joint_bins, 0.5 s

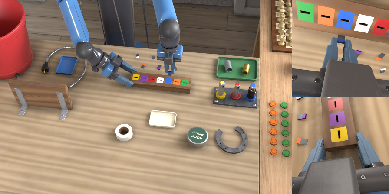R joints -22 22 40 62 -50 -96, 513 123 26, 13 78 -61, 99 -17 0, 60. L joints 9 12 78 -1 -92 -18, 498 285 57, -3 0 -100, -16 -99 0, 14. Torso joints 799. Camera 1647 279 1338, -62 -6 -79, -2 100 -5

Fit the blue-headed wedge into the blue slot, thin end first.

128 128 129 128 128 128 135 131 140 125 140 118 125 32 128
